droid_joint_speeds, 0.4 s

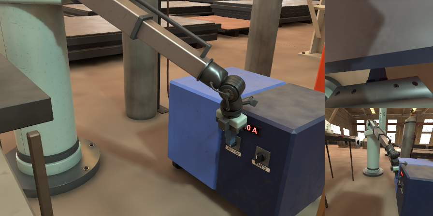R joints -74 62 223 223 18 -62 111, 233 825 351, -25 10 -96, 70 70 -11, 0. Camera 1179 704 864, -91 -12 -39, -13 99 2

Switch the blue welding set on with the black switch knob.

[0.01, 0.02, 0.004, 0.005, 0.00, -0.02, 0.00, 1.00]
